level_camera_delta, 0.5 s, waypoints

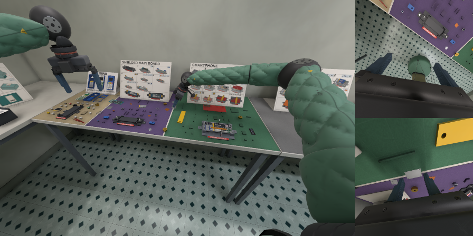R -17 456 758, -40 91 8, -18 0 -98, 50. L -385 208 462, 0 100 0, 98 0 17, 110. Base. Camera 486, 0 62 79, 100 0 0

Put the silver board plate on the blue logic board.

R490512501500500500500 L500500500 B500500500
